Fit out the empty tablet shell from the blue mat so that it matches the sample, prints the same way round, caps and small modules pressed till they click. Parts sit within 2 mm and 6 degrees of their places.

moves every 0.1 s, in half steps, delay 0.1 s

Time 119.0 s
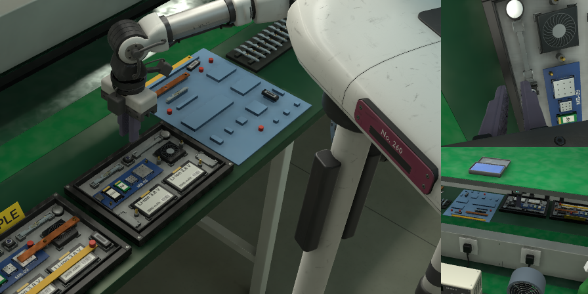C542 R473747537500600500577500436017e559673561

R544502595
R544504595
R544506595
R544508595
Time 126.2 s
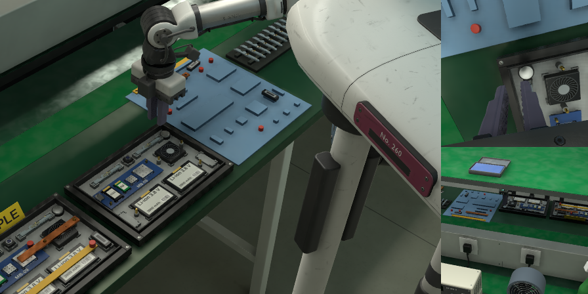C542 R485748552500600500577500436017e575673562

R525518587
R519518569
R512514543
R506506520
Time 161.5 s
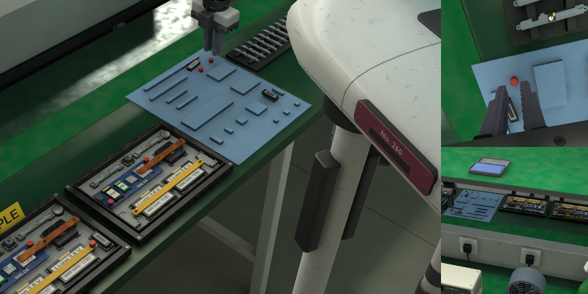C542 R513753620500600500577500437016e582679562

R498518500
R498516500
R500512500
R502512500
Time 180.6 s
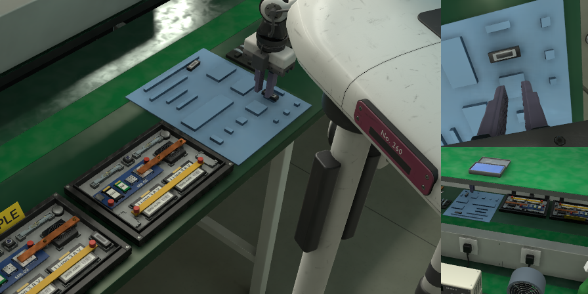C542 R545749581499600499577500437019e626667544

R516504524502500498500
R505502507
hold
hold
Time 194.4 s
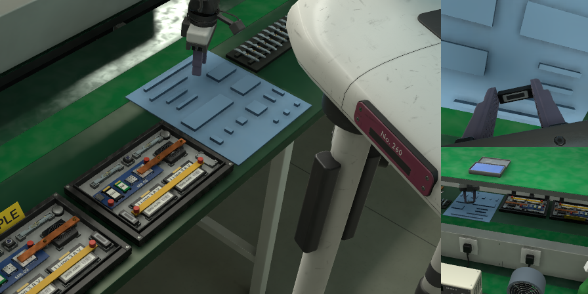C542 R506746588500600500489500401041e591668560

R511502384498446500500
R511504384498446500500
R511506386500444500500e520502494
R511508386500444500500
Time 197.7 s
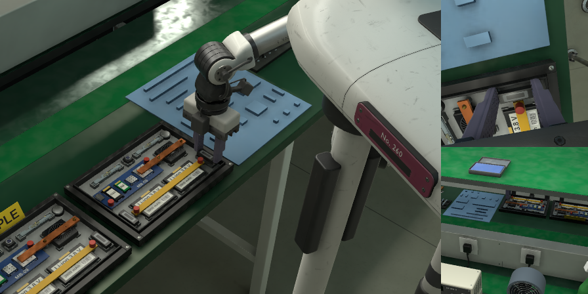C542 R512753528500600500577500437041e593668559

R502490500
R502484500
R500488500
hold
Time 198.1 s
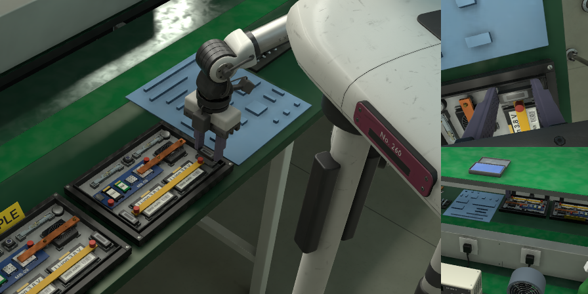C542 R512751529500600500577500436041e594667559

hold
hold
R500504500
R500510500
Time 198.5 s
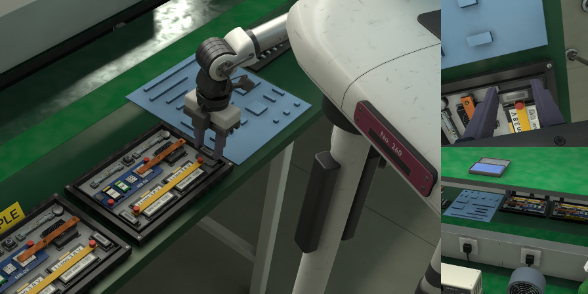C542 R512751529500600500577500436041e594667559

R500512500
R500512500
R500514500
R500514500
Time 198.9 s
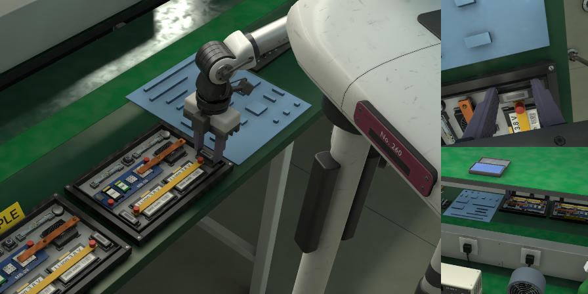C542 R512753529500600500577500437041e593668559

R500518500
R500524500
R500532500
R500538500
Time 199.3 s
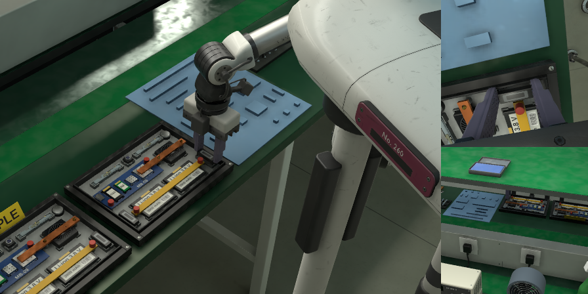C542 R512753529501600500577500437041e593668559

R500540500
R500538500
R500526500
R500516500
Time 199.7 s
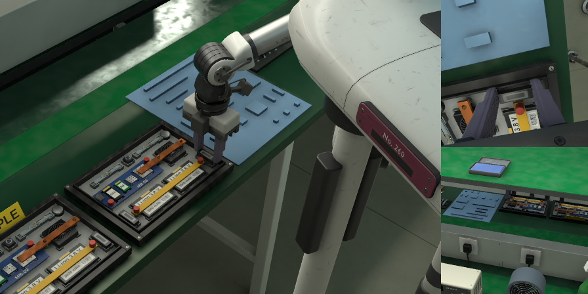C542 R512753529501600501577500437041e592668559

R500514500
hold
hold
R500506500
R500498500
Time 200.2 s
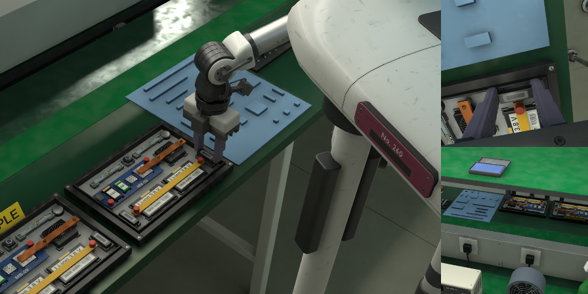C542 R512753529501600500577500437041e593668559

R500490500
R500484500
R500488500
R500496500
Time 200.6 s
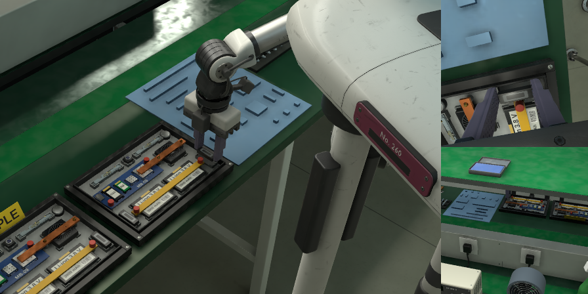C542 R512751529500600500577500436041e594666559

hold
hold
R500506500
R500510500
R500512500
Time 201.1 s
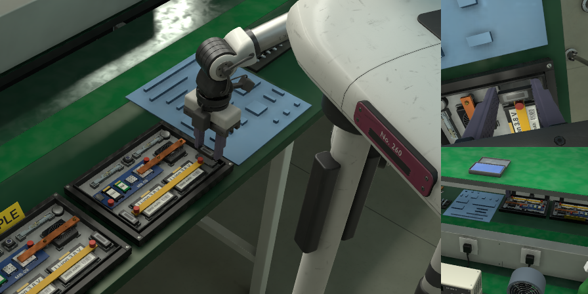C542 R512752528500600500577500436041e594667559

R500512500
R500514500
R500516500
R500520500
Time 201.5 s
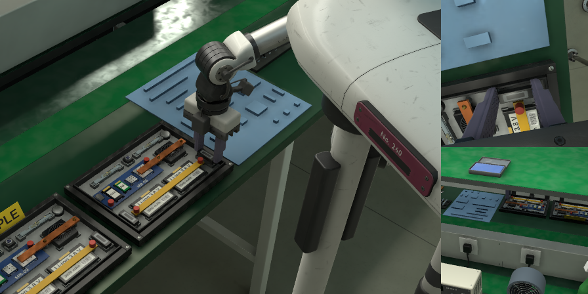C542 R512753529500600500577500437041e593668559

R500526500
R500532500
R500538500
R500540500
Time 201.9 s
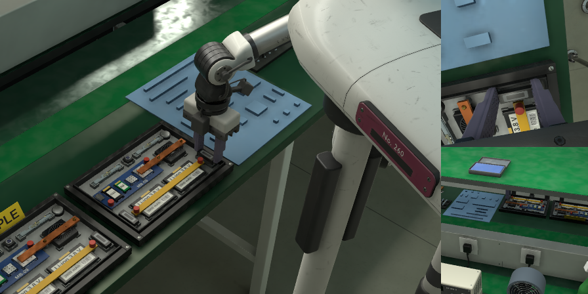C542 R512753529501600501577500437041e592668559

R500538500
R500528500
R500516500
R500514500
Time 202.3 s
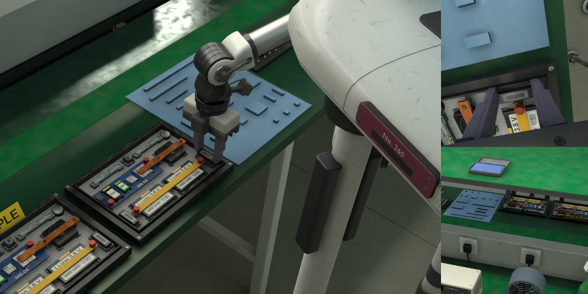C542 R512753529501600501577500437041e593667559

hold
hold
R500490500
R504470501
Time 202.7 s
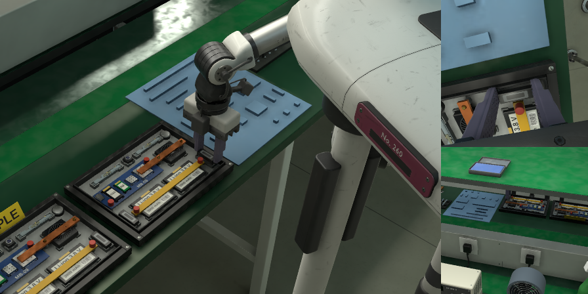C542 R512753529500600500577500437041e593667559

R517466508
R532480515
R545500521
R550514524498500500500
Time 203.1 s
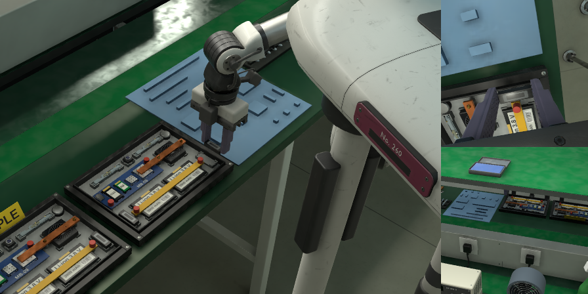C542 R518748531500600500577500436041e602664556

R545520521
R534522515e539516488
R519532508
R505540503
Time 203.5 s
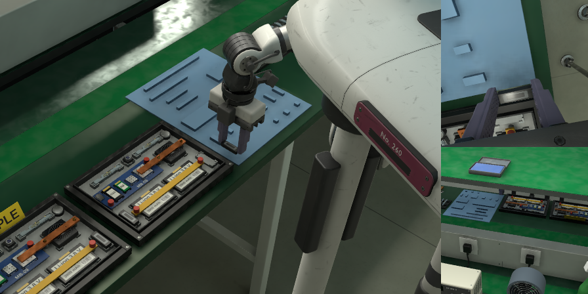C542 R525753535499600499577500436041e610667553

R500532500
R500516500
hold
R500502500
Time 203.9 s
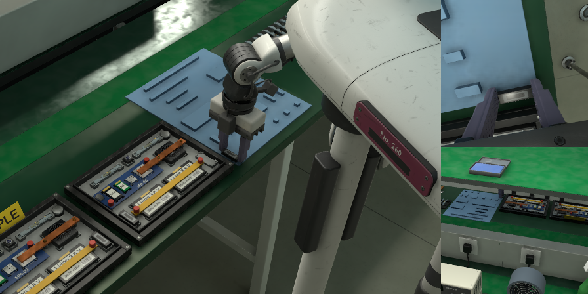C542 R525758535500600499577500436041e609669554

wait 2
R500500500500500502510
hold
R500502500500500500500
hold
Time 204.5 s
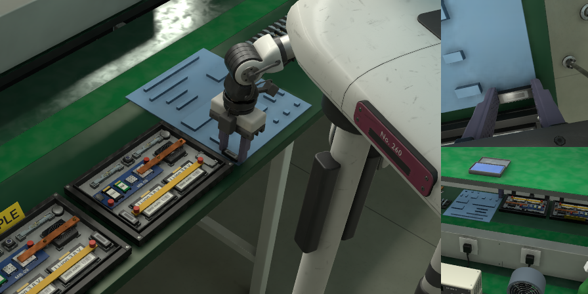C542 R525758535499600499577500436043e610670554

hold
hold
R500496500
R500478500
